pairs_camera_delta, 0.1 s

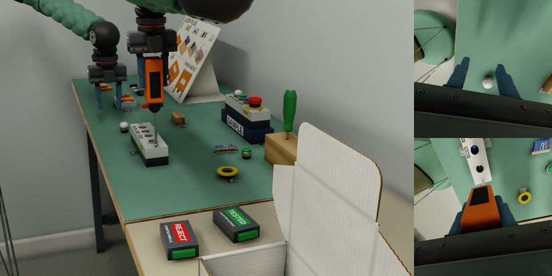R -128 -135 1204, 0 94 33, 96 -10 27, 42. L -301 -105 1546, 0 94 34, 95 -11 30, 48. Base. Camera 498, 0 -94 -34

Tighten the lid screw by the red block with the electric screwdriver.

R: position x=-1 y=+8 z=+4 rotation rx=+0.3 ry=-0.1 rz=+0.2 grip=-10 | L: position x=+0 y=+0 z=+0 | base forward=+0 left=+0 turn_left=+0.0
